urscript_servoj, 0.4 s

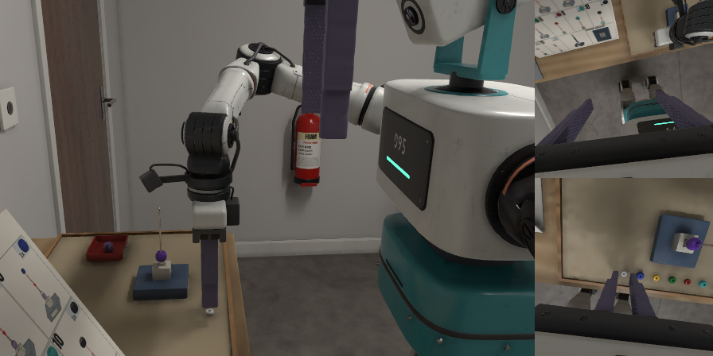R joints 107 23 -108 106 -77 76 -105, 409 -61 48, 0 0 -100, 7 -100 0, 23. L joints 155 33 -102 100 -32 104 -111, 278 126 370, 0 0 -100, 0 -100 0, 128. Torso joints 350. Base. Camera 361 628 453, -5 -95 -29, -100 5 2
servoj([1.8731, 0.3969, -1.8764, 1.8433, -1.3499, 1.3236, -1.8356]) # right
rq_move(210) # right
servoj([2.7125, 0.5681, -1.7847, 1.7532, -0.5529, 1.8164, -1.9303]) # left
rq_move(0) # left
set_torso([0.350])
set_base([0.000, 0.000, 0.0000])

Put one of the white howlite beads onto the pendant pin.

servoj([1.8469, 0.3940, -1.8923, 1.8429, -1.3797, 1.3009, -1.8289]) # right
set_base([0.000, 0.000, -0.0001])
